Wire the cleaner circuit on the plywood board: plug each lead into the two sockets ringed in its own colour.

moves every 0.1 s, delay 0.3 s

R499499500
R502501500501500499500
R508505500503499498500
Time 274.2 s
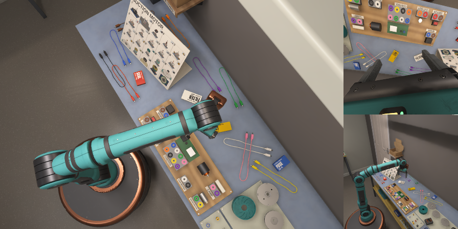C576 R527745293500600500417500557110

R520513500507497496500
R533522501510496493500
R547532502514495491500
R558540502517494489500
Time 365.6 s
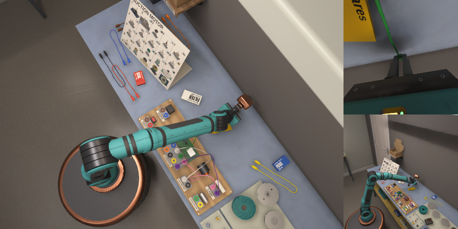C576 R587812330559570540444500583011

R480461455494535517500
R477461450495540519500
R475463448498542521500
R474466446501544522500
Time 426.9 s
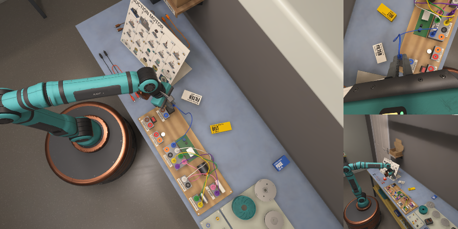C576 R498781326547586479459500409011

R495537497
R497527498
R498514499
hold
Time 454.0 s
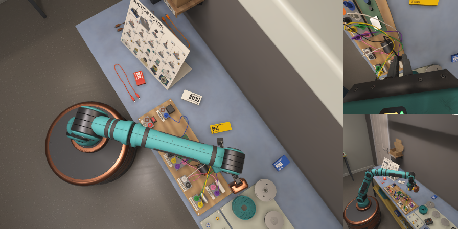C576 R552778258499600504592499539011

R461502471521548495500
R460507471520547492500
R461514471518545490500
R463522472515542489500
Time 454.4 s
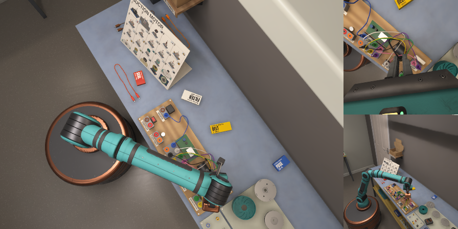C576 R540776249506595530599500483011

R468535475511536490500
R474546480508529491500
R482551486505519494500
R489550492502512496500
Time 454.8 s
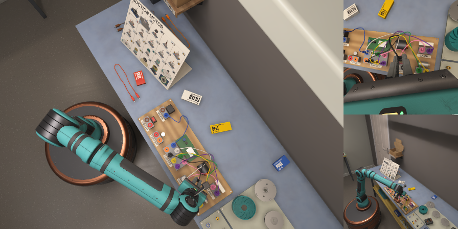C576 R527781239534585540576500435011

R494540496
R497529499
R498515500
R499505500500500500500
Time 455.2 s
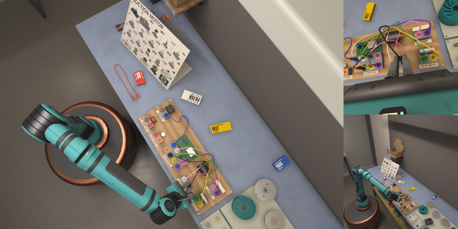C576 R520797233552578535556500417011

R499500500
hold
hold
R499504500
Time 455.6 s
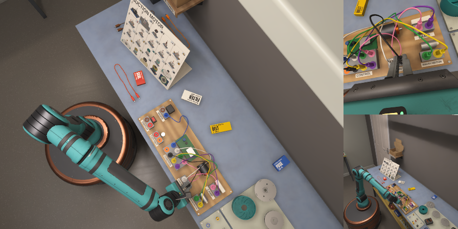C576 R520805233553578533554500416011

R499508499
R499510499
R499508499
R498506500
R499506500
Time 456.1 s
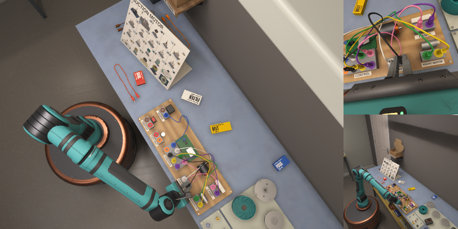C576 R520806233553578534554500416011

R499507500
R499508500
R500509500
R500510500500500500500
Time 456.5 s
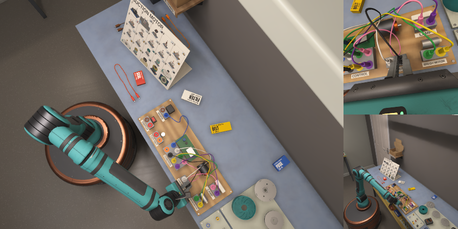C576 R520809233553578534554500416011

R500509501
R500509501
hold
hold
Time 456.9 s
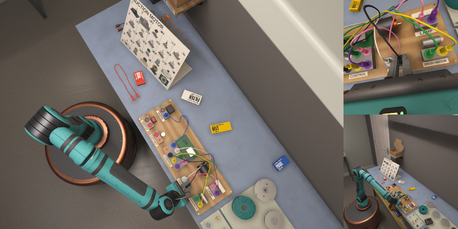C576 R520811233553577534554500416011

R500503500
R499498500500500500500
R499497500
hold
hold
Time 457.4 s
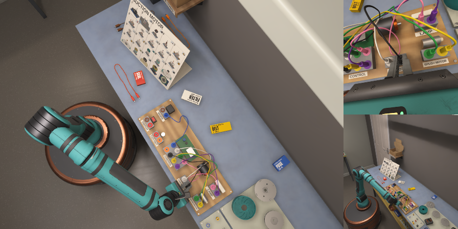C576 R520811233554577534554500416011

R499497500500500499512
hold
hold
hold
R498498499
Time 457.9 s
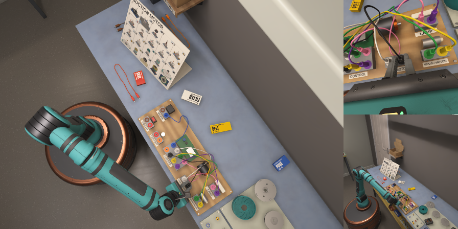C576 R520810233554577534554500416023

R495493498
R490485496500500501500
R480472496499498502500
R471463499498496504500
R463460510495491507500
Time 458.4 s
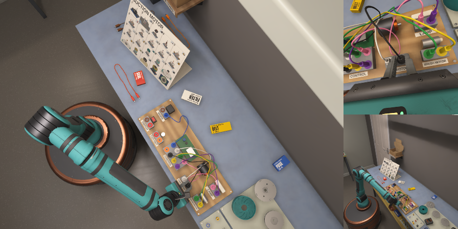C576 R519810233554577534554500416023

R459463524492486511500
R456471541487480515500
R454478555484476517500
R454484564481474518500
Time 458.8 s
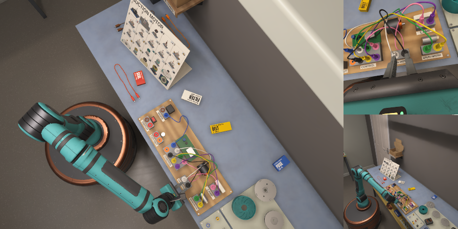C576 R511800232550580535557500418023

R456489568480473517500
R458492569478473515500
R460495569478473514500
R461496568477474512500
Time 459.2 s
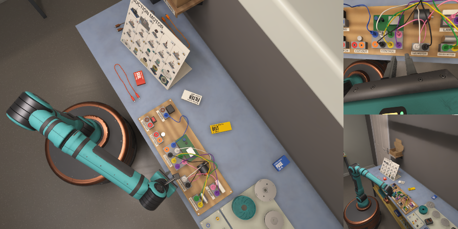C576 R497791248526592529576499435023

R463497566477474510500
R465499564478475507500
R467499561479476505500
R470500557480478503500
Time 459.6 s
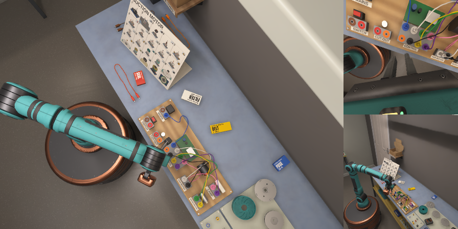C576 R483789271504600508592499461023

R471500555480479502500
R472502553481480501500
R473503551482481500500
R475504549483481499500
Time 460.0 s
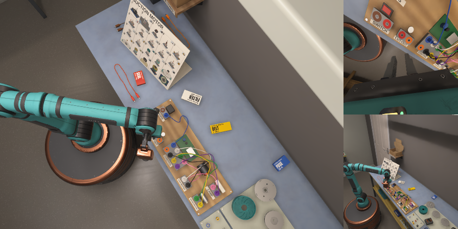C576 R472789292498598482599500488023

R476505548483482498500
R477506547484482497500
R477507547484483496500
R477508547485482495500
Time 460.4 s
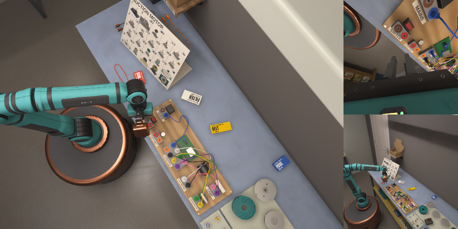C576 R463790310505592460599500512023

R476510547485482494500
R476513547485482493500
R477516546485483493500
R480520542487484493500
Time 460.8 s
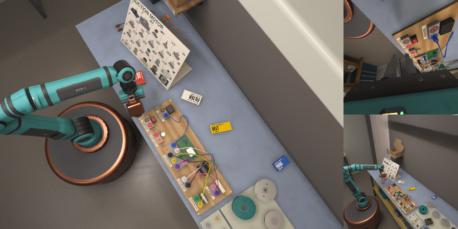C576 R455793326519582445595500532023

R483523534490487494500
R488524522494491496500
R493521512497495498500
R497514505
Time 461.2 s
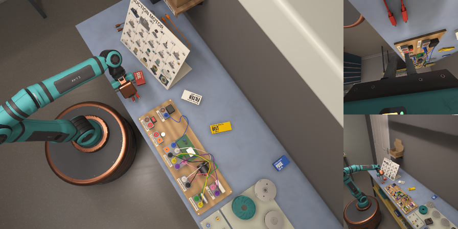C576 R448797342538568437586500551023

hold
hold
hold
R500509499500501500500
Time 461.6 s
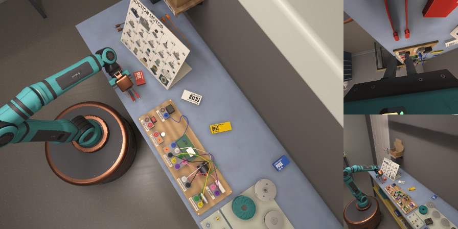C576 R445805348546563437581500558023

R499518499
R499528499
R498530499500501500500
R498527499
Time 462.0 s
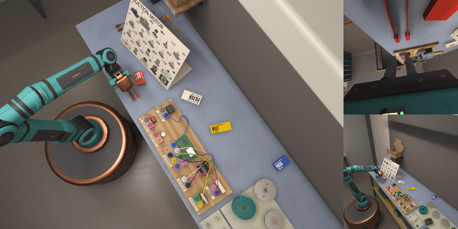C576 R445807348545563437582500558023

R499521499
R499513499
R499507499
hold
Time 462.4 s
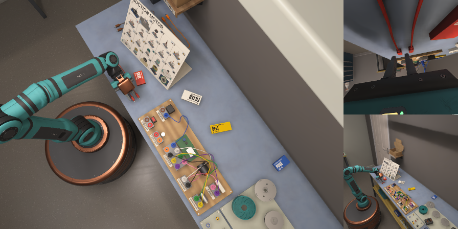C576 R444816348545563436582500557023

hold
R500500500500500500477
hold
hold
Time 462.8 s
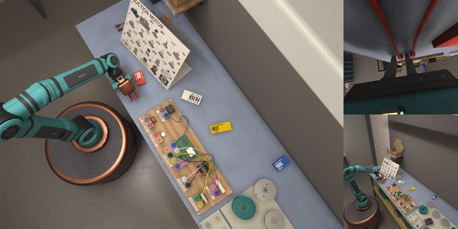C576 R444819348545563436582500557023

hold
hold
hold
R500493500
R500485500501501501500
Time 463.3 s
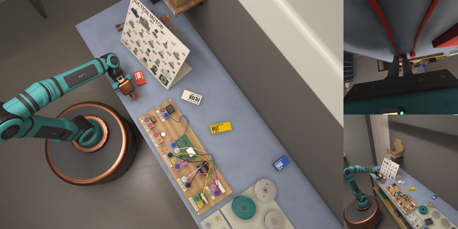C576 R444819348544562436582500557011

R499469500503503502500
R498457501506507504500
R497445502512514506500
R498440504519522509500
R498438504525528510500
